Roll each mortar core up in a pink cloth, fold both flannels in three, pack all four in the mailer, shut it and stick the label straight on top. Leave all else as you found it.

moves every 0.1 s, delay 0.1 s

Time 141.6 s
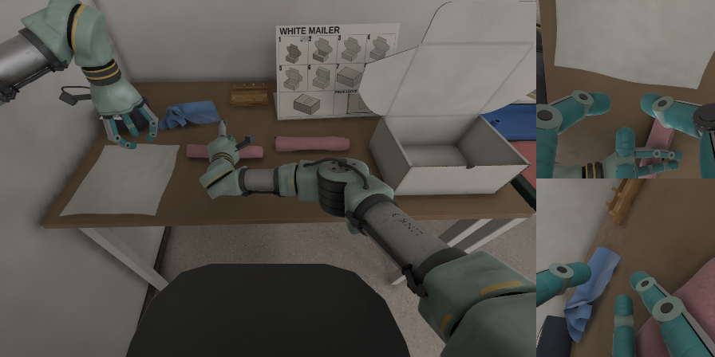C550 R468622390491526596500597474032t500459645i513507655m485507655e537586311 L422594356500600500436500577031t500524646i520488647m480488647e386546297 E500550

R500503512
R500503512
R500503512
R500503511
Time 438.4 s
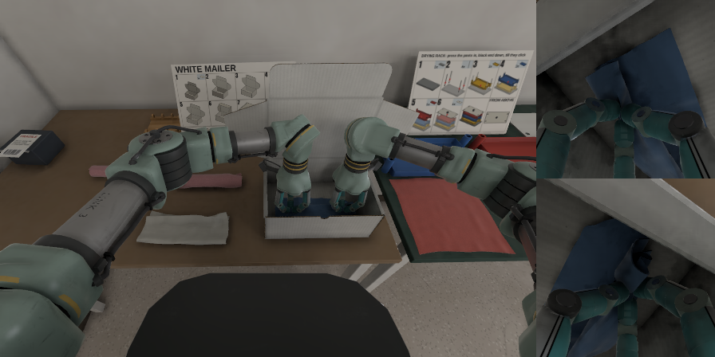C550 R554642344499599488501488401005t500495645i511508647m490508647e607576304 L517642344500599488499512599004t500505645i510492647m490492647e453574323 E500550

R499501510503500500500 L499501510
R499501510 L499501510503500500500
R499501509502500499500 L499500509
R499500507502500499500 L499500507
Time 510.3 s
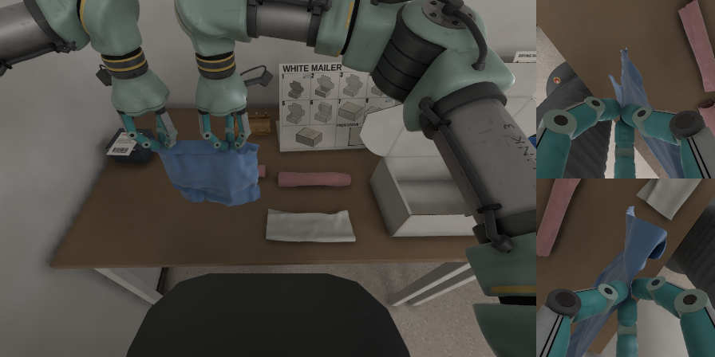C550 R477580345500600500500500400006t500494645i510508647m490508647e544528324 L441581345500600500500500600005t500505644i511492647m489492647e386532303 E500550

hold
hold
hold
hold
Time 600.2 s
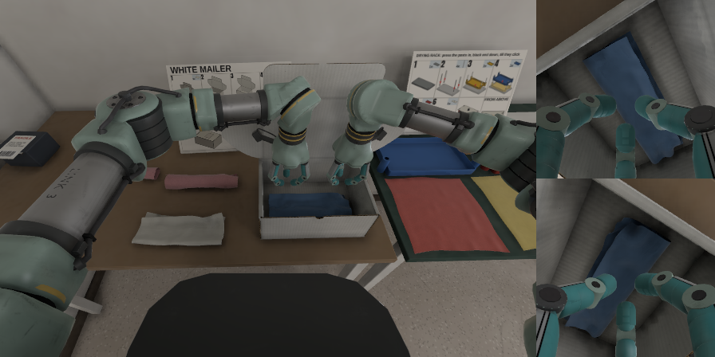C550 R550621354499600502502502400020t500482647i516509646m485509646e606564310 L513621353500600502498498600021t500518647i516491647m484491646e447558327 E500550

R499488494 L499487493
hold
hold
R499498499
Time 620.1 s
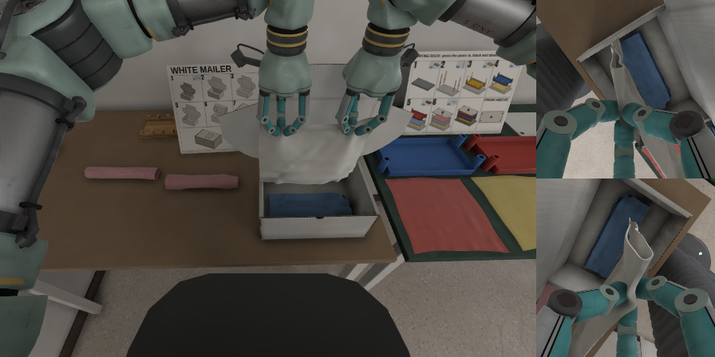C550 R545574349500600502502502400005t500495645i510508647m490508647e602532312 L509574348500600502498498600005t500506645i510492647m489492647e442526324 E500550

R517510511506500499500 L516510511506500500500
R507512512507500499500 L507513512507500500500e508514503
R500515512508500499500 L500516512508500499500
R497516511508500500500 L497517510508500499500
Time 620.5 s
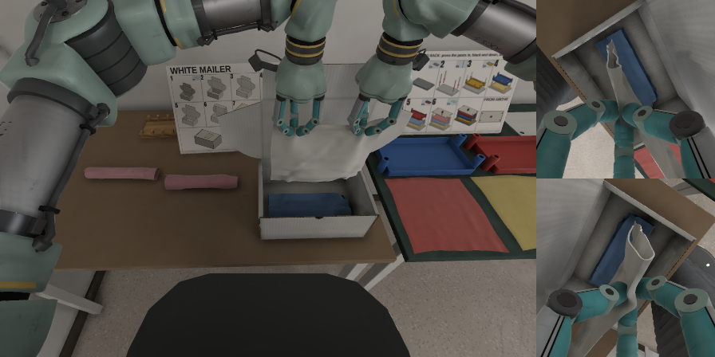C550 R551578353500600509502509400005t500495645i510508647m490508647e606538310 L514578353499600509498491600005t500506645i510492647m489492647e448528325 E500550

R498517509508500500500 L497517509508500500500
R499518508507500500500 L499518508507500500500
R500518507507500500500 L500518507506500500500
R499517506506500500500 L499517506505500500500
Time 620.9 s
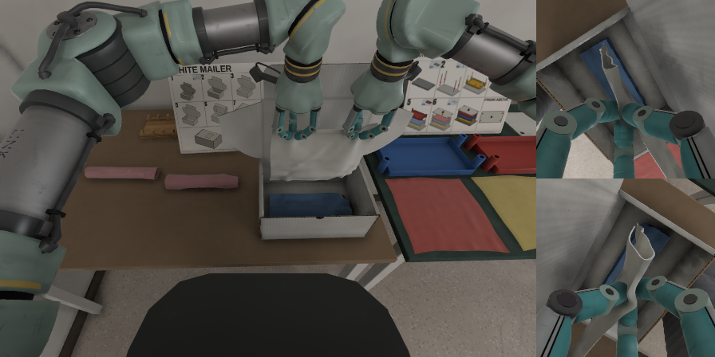C550 R551584355500598518502518402005t500495645i510508647m490508647e608544308 L515584355500598518498482598005t500506645i510492647m489492647e448532324 E500550

R498511503 L498511504504500500500
R498505501
L498500499
hold
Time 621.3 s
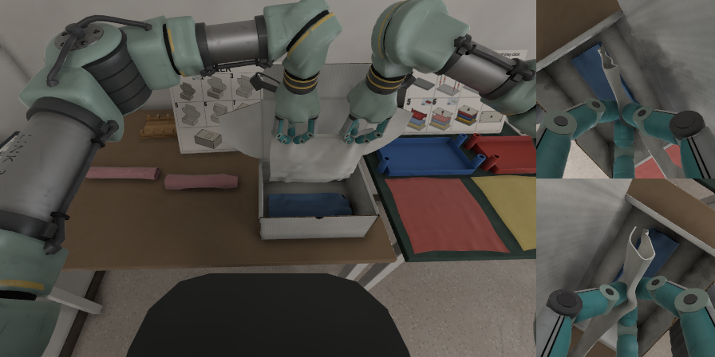C550 R551589359500598522502522402005t500495645i510508647m490508647e608550310 L514588358500598522498478598005t500506645i510492647m489492647e446536326 E500550

L499499498
hold
hold
R498498499 L498499499
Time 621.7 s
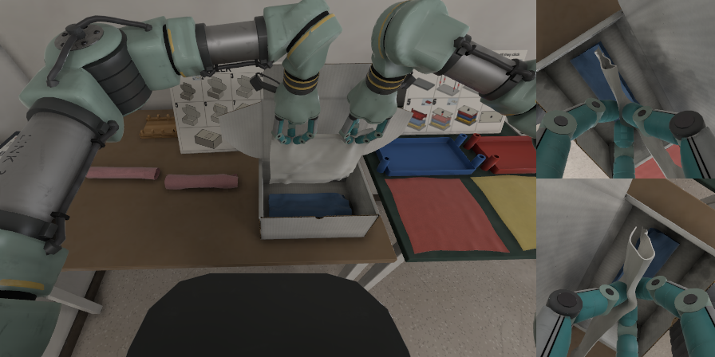C550 R551589359500598522502522403005t500495645i510508647m490508647e608550310 L514589358500598522498478597005t500506645i510492647m489492647e447536327 E500550

R497498499 L497499499
hold
L497499498
R498498498
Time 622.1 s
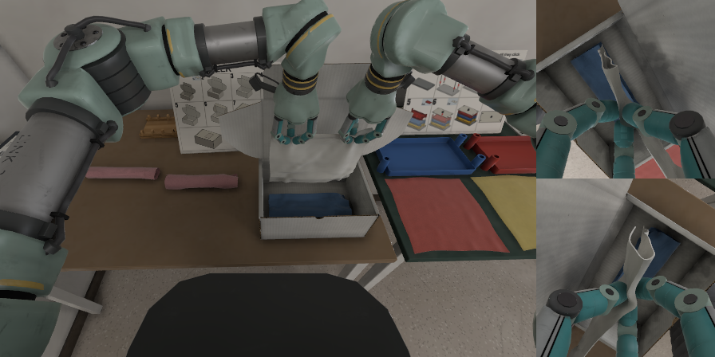C550 R550589359500598522502522403005t500495645i510508647m490508647e608550310 L514589358500598522498478598005t500506645i510492647m489492647e446536327 E500550

hold
hold
R499505501502500500500 L499505501502500500500
R499511503503500500500 L499511503503500500500
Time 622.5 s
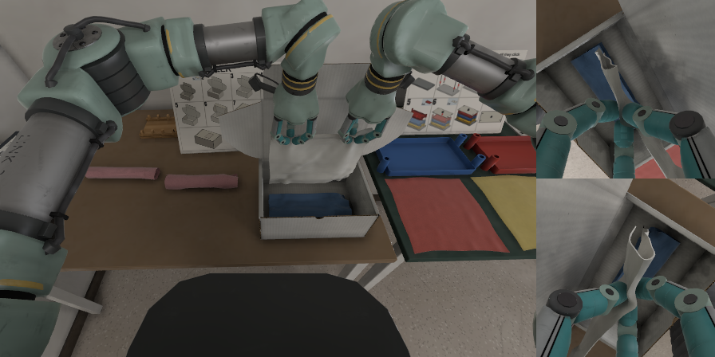C550 R550589359500597522502522403005t500495645i510508647m490508647e608550310 L514589358500598522498478597005t500506645i510492647m489492647e446536327 E500550

R499516504504500500500 L499516504504500500500
R499517504504500500500 L499517504504500500500
R499517503504500500500 L498518503504500500500
R499517503504500500500 L498518503504500500500
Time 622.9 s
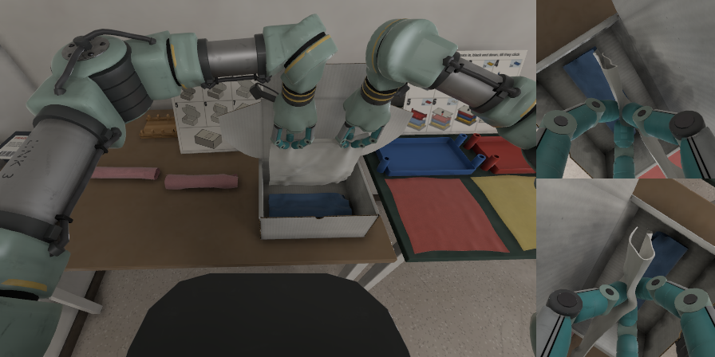C550 R550595361500596526502526404005t500495645i510508647m490508647e608554310 L514595360499596526498474596005t500505645i510492647m489492647e446539327 E500550

R499517502503500500500 L498517502
R499517502503500500500 L499517502503500500500
R499518501 L499518501
R499518500 L499518500
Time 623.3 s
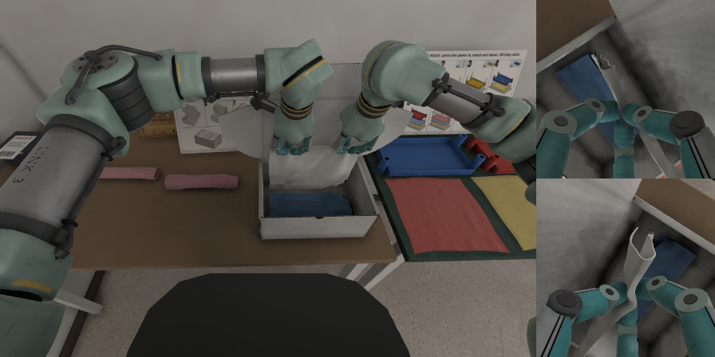C550 R550601362500595530502530405005t500495645i510508647m490508647e608560309 L513601361499595530498470595005t500505645i510492647m489492647e445544328 E500550

R499517497499500500500 L499517497499500499500
R499516494497500500500 L499516493496500499500
R499514490494500500500 L499514490494500500500
R499512487492500500500 L499512487492500500500
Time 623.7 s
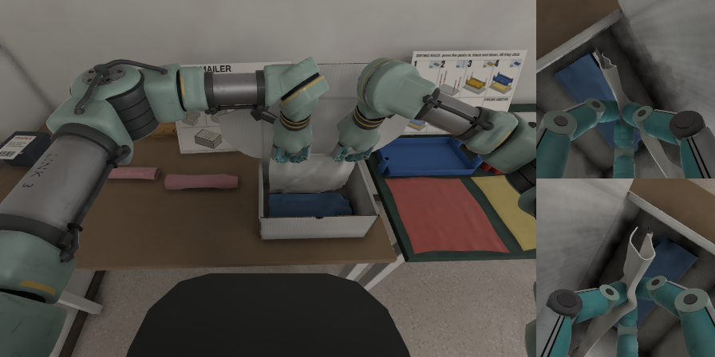C550 R550608361500596528502528404005t500495645i510508647m490508647e608565308 L513608360500596528497472596005t500505645i510492647m489492647e445548328 E500550

R500510485490500500500 L500511486490500500500
R500510485489500500500 L499510485489500500500
R500510485489500500500 L499511485489500500500
R499511485489500500500e494506503 L499511485490500500500
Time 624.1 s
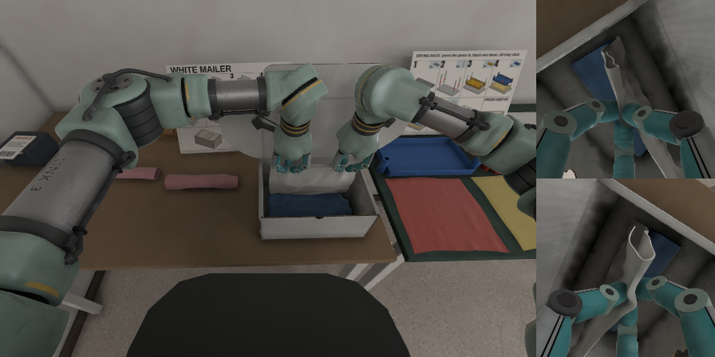C550 R550613356500599516502516401005t500495645i510508647m490508647e608565308 L514612356499599516498484599005t500505645i510492647m489492647e446552328 E500550

R499511485490500500500 L499511485490500500500
R499512486490500500500 L499512486490500500500
R500512486490500500500 L499512486490500500500
R499512486490500499500 L499512486490500499500
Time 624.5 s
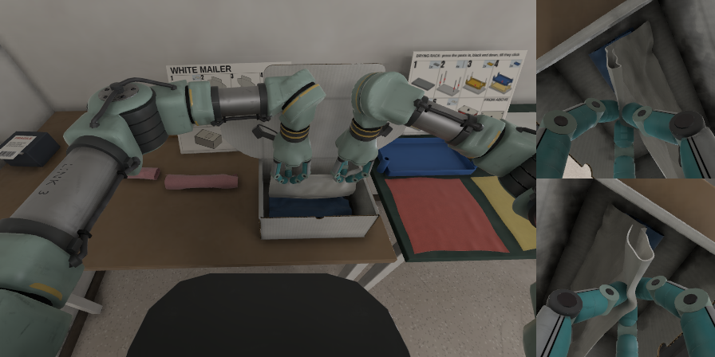C550 R550617351499600504502504400005t500495645i510508647m490508647e607567308 L514617350499600504498496600005t500505645i510492647m489492647e447555328 E500550

R499512486490500499500 L499512486489500499500
R499512487490500500500 L499512486489500500500
R499512487489500500500 L499512486490500500500
R500512486489500500500 L500513486490500500500
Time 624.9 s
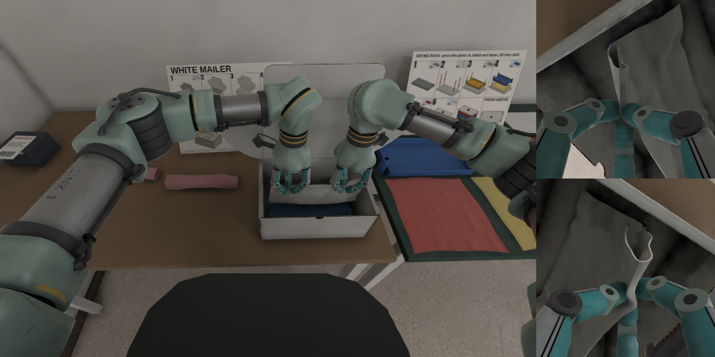C550 R550622347500600491502491400005t500495645i510508647m490508647e606568309 L514622346500600491498509600005t500505645i510492647m489492647e447559327 E500550

R500511486490500500500 L500512487490500500500
R500510487490500500500 L500511487490500500500
R499510488491500500500 L499510487491500500500
R499509488491500500500 L499509487491500500500
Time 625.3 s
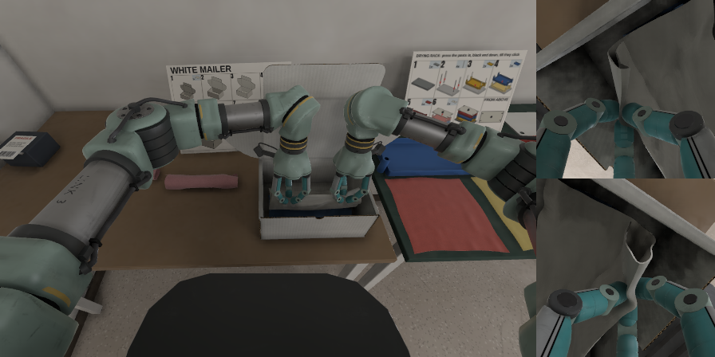C550 R550626342500598479502479402005t500495645i510508647m490508647e605570309 L514627341500598478498521598005t500505645i510492647m489492647e449563327 E500550

R499508489492500500500 L499508490492500500500
R499505491494500500500 L499506492494500500500
L499503495
R499500497
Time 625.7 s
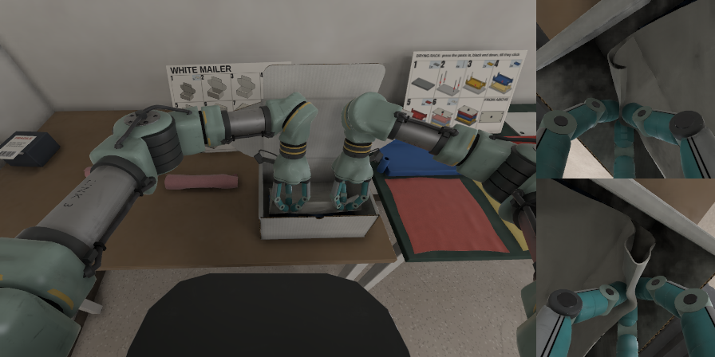C550 R550629338499595470502470405005t500495645i510508647m490508647e604571310 L514630338499595470498530595005t500505645i510492647m489492647e450566326 E500550

hold
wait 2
R500501499 L499500499
R500503499 L499502499
R499505500 L499505500
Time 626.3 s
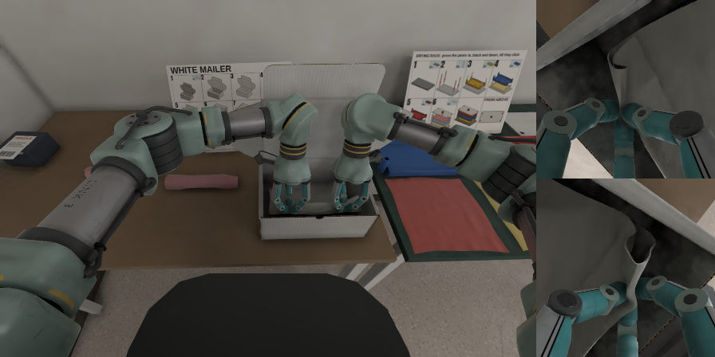C550 R550630338499595469502469405005t500495645i510508647m490508647e604571310 L514630337499595470498530595005t500505645i510492647m489492647e450567326 E500550

R499506502 L498506502
R499504505502500500500 L498505505501500500500
R499502508503500500500 L498503507503500500500
R499501509504500500500 L499502508504500500500
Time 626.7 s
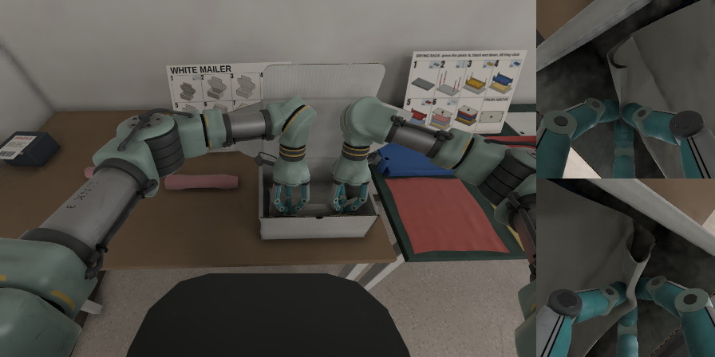C550 R550632339499595470502470405005t500495645i510508647m490508647e603573310 L514632338499595470497530595005t500505645i510492647m489492647e451568326 E500550

R499501509504500500500 L499501508505500500500
R499501509506500499500 L499501509505500500500
R499500508507500499500 L499501509506500499500
R499500508508500500500 L499501509507500499500e499505499
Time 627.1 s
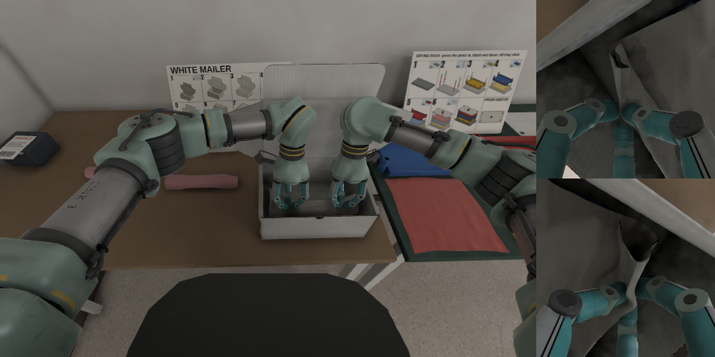C550 R550633343499597475502475403005t500495645i510508647m490508647e603574310 L514633342499597475498525597005t500505645i510492647m489492647e451567326 E500550

R499500508508500500500 L498500508508500500500
R499501509508500500500 L498501508509500500500
R499501508508500500500 L499501508509500500500
R499502508509500500500 L499502508509500500500
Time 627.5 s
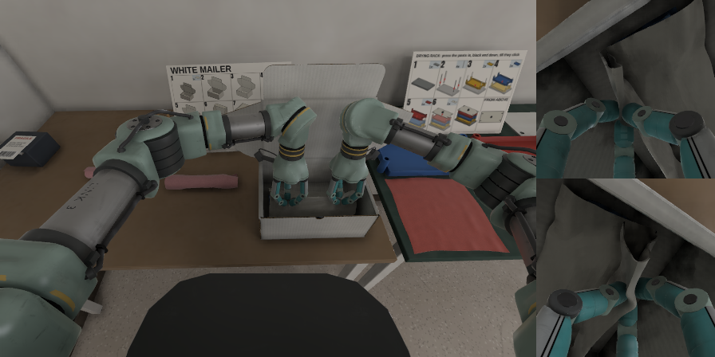C550 R550634346500599484502484401005t500495645i510508647m490508647e603576309 L514634346500599483498516599005t500505645i510492647m489492647e450568326 E500550

R499502508509500500500 L499502508508500500500
R499502508508500500500 L498502508508500500500
R499502508508500500500 L498503508508500500500
R499503508508500500500 L498503507508500500500
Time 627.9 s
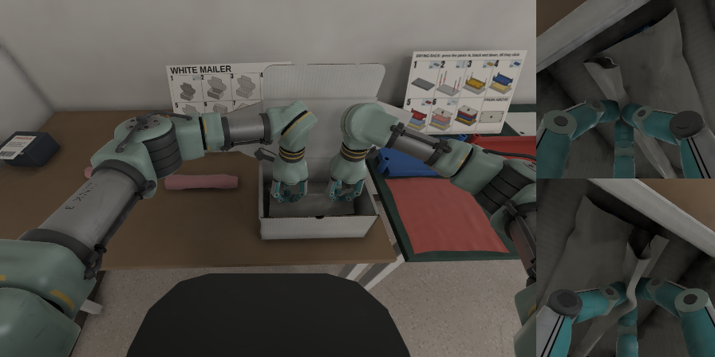C550 R550635350500600494502494400005t500495645i510508647m490508647e604578308 L514635349500600494498506600005t500505645i510492647m489492647e449569326 E500550

R499503508508500500500 L498504507508500500500
R499504507507500500500 L499503507508500500500
R499504507507500500500 L499504507507500500500
R499504507508500500500 L499503508507500500500
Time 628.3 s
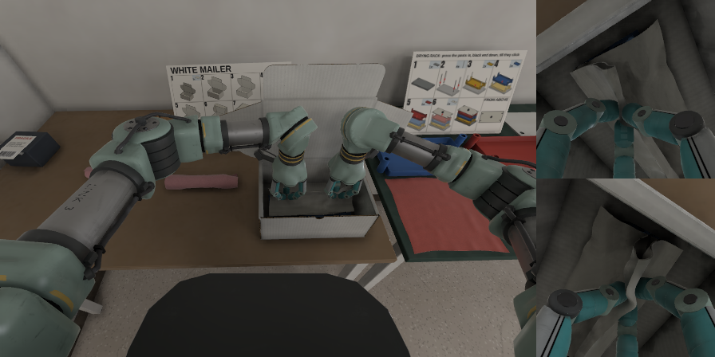C550 R550637354499600503502503400005t500495645i510508647m490508647e604580306 L514637352499600503498497600005t500505645i510492647m489492647e448569326 E500550

R499504507508500500500 L499504508507500499500
R498504507508500500500 L499504507508500500500
R498503508508500500500 L498504507508500500500
R499503507508500500500 L498504507508500500500
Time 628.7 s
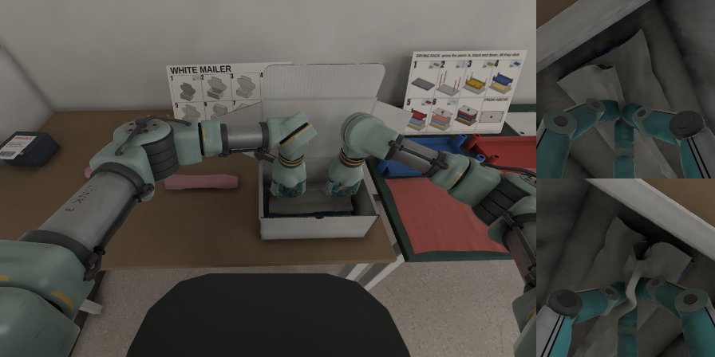C550 R550639357499599512502512401005t500495645i510508647m490508647e605583305 L514639356500599512498488599005t500505645i510492647m489492647e448570326 E500550

R499504507508500500500 L499504507508500500500
R499504507508500500500 L499504507508500500500
R499504507507500500500 L499504506507500500500
R499503506506500500500e497511496 L499504506506500500500
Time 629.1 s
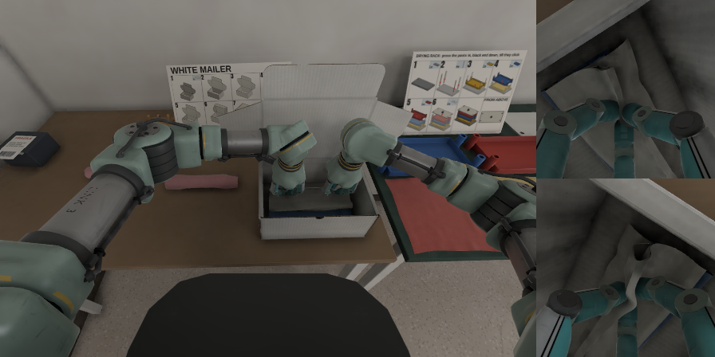C550 R550641360499598521502521402005t500495645i510508647m490508647e605586303 L514641359499598521498479598005t500505645i510492647m489492647e448571326 E500550

R499502504505500500500 L499503504505500500500
L499501502
hold
hold
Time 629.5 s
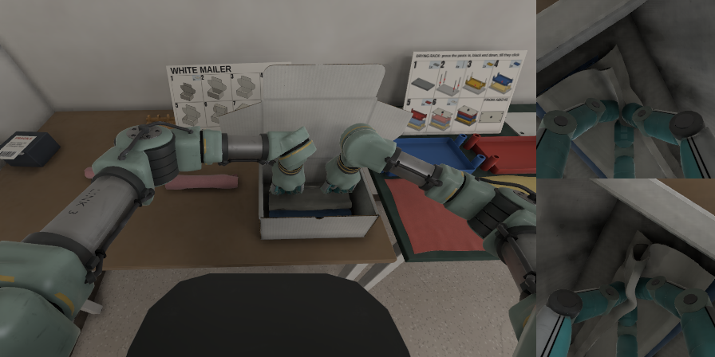C550 R549643361499596527503527404005t500495645i510508647m490508647e605590301 L513644360499596527497473596005t500505645i510492647m489492647e447574323 E500550

hold
R499499499t500485502i506501500m494501500 Lt500515502i506499500m495499499
R499500499t500482502i507501499m493501499 L499499499t500517502i508499500m494499499
R499501500m494502500 L499500500501500499500
R499501500501500499500t500497500i502501500m498501500 L499501500t500503500i502499500m498499500e500500500
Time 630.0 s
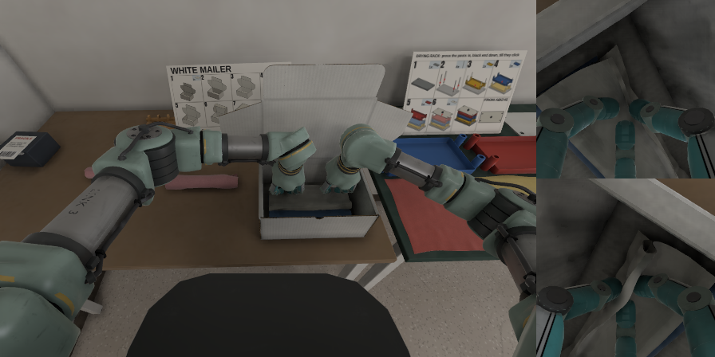C550 R549644361499596528503528404017t500484646i514508647m486508646e605591301 L513644360499596527497473596016t500516646i514492647m486492646e447574323 E500550

Rt500503500 Lt500498500e501497501
R499500499m501500500 L499500499501500500500t500497500i499500500
R499499499501500500500i499500500 L499499499
R499498500 L499498499501500500500
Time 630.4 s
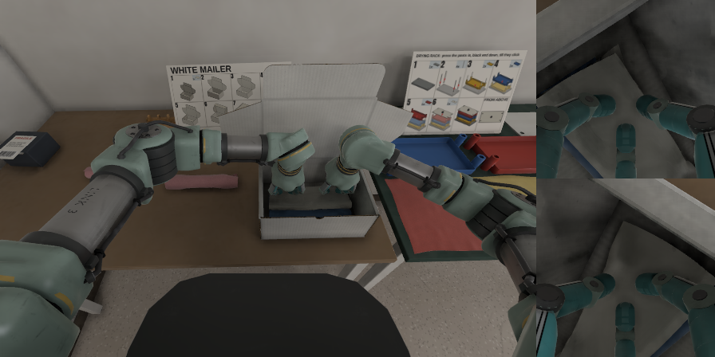C550 R550643363500596528502528404021t500481647i516509646m484509646e605590302 L513643362500596528497472596021t500519647i516491647m484491646e447572325 E500550

R499496500 L499496500
R499494499 L499494499
R499490498 L499491499
R499487498 L499488498
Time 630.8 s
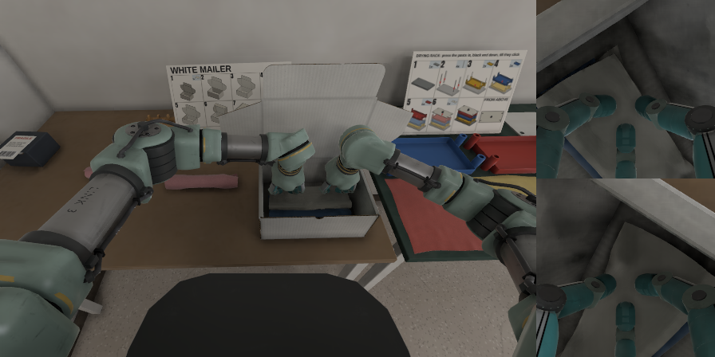C550 R550642363500596529502529404020t500482647i516509646m484509646e605590302 L513642362500596529498471596020t500518647i516491647m484491646e447571326 E500550

R499482497499500500500 L499482496498500500500
R499477495497500500500 L499477495497500500500
R499473494496500500500 L499474494496500500500
R500472493496500500500 L499473493496500500500
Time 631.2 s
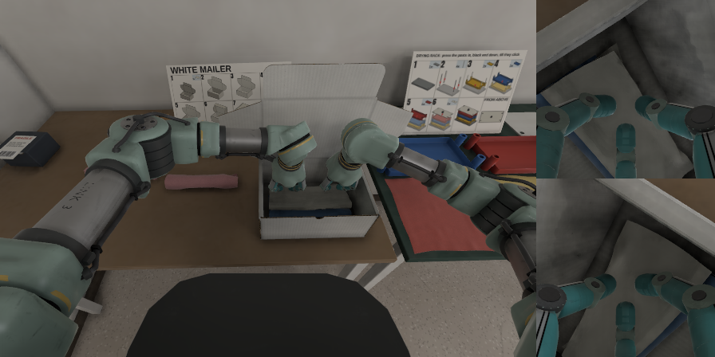C550 R550637362500596528502528404020t500482647i516509646m484509646e605586303 L514637361500596528498472596020t500518647i516491647m484491646e447568326 E500550

R500471491495500500500 L499471491495500500500
R500470489494500500500 L499469489495500500500
R499469488494500500500 L499469488494500500500
R499468487494500500500 L499469487494500500500
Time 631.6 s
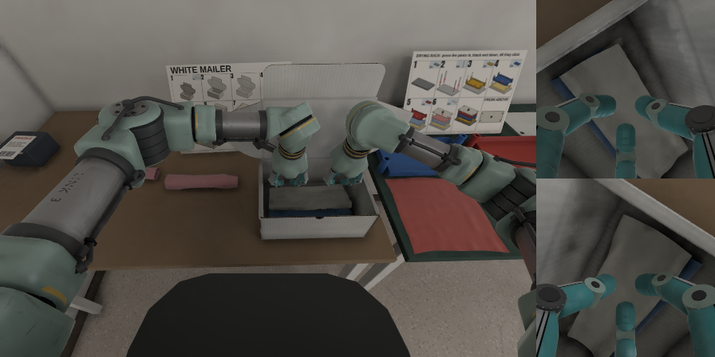C550 R550628359499598522502522403020t500482647i516509646m484509646e607579305 L514627358500597522498478597020t500518647i516491647m484491646e446561327 E500550

R499468486494500500500 L500470486493500500500
R499470486493500499500 L500470486493500500500
R499475487494500499500 L499475487494500500500
R500480490495500500500 L499480489496500500500
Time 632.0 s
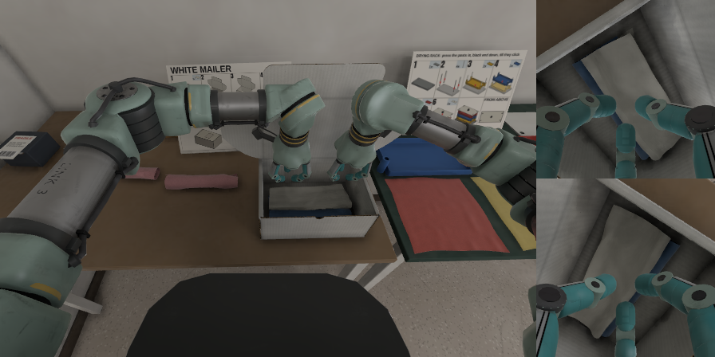C550 R550617355499599515502515401020t500482647i516509646m484509646e608569307 L514617354500599515498485599020t500518647i516491647m484491646e446554328 E500550

R499488493 L499488493497500500500
hold
R499498498 L499498498
hold
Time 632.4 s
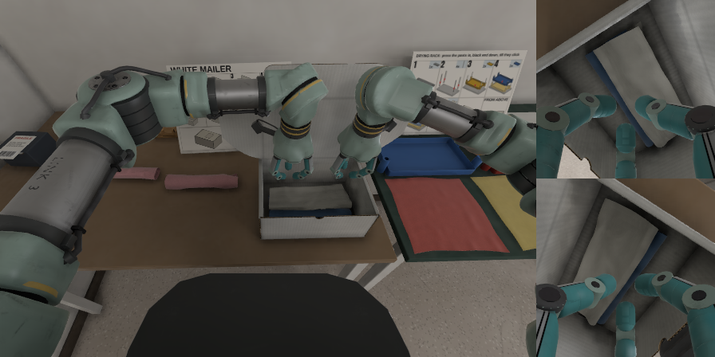C550 R550612352499599511502511401020t500482647i516509646m484509646e609565308 L514612351500599511498489599020t500518647i516491647m484491646e446551328 E500550

R499498499
L497499498t500504500i504498500m496498500
R502497497 L490499496t500513500i511493500m489493500
R506496496499501500500 L480499494501500500500t500520500i518490500m482490501
R511494494 L465499491501501500500t500524500i522487500m478487501
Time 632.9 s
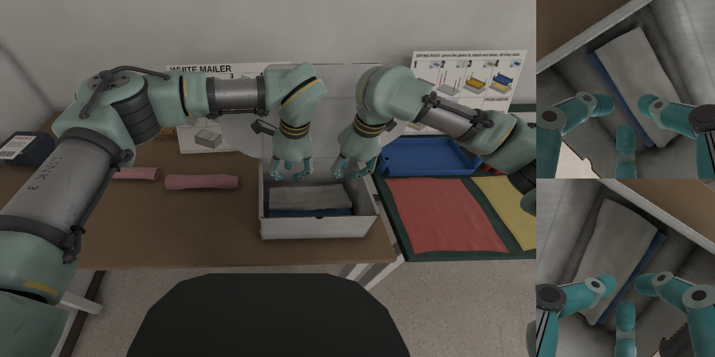C550 R550612352499599511502511401020t500482647i516509646m484509646e609565308 L513612351500599510498490599030t500523647i520489647m480489646e445551328 E500550

R514493492499501500500 L454498490502501500500t500521500i520488500m480489500
R517492491498501500500 L447498490502502500500
R518491490498501500500 L445499492
R520491491 L446499496502501500500
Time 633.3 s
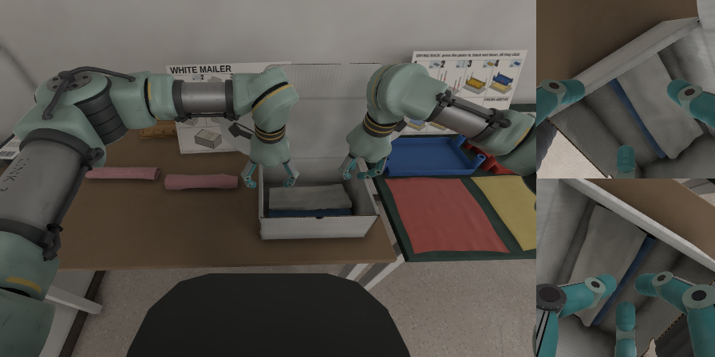C550 R555611350499600509501509400020t500482647i516509646m484509646e613563305 L499612348500599512499488599083t500550647i543475647m457476647e430550326 E500550

R520492491498501500500 L447500499t500501500m499499500
R519492492 L449501503502500501500
R518492492 L451503505502500501500
R517492493499500499500 L453505507503500500500
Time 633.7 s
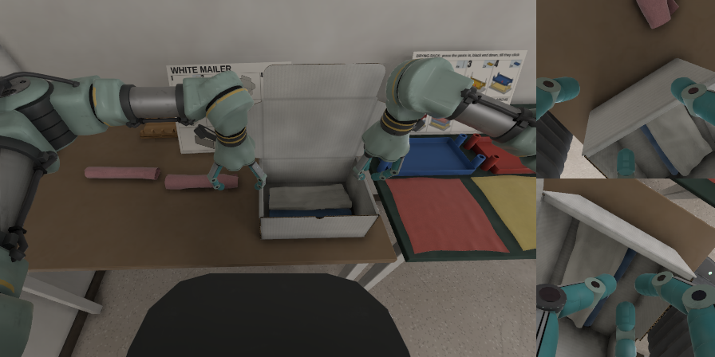C550 R563608347499600507500507400020t500482647i516509646m484509646e618561301 L480613348500599515500485599087t500552647i545474647m455474647e412550322 E500550

R517492493 L454508509503500500500
R517492493498500500500 L454511510503500500500
R519492493 L456513512503500500500
R522492492498500500500 L459516514503500500500
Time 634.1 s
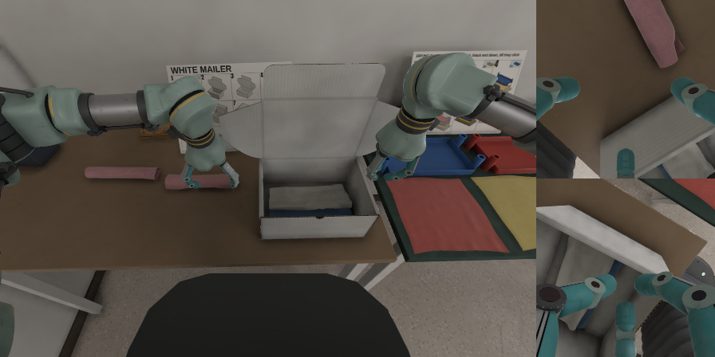C550 R569605343500600506500506400020t500482647i516509646m484509646e623558295 L465615350500598518500482598088t500552647i545474647m455474647e399550313 E500550

R524491492 L463518517
R524492492498500500500 L470519518
R523493492 L478520520
R521494492498500500500 L485521521
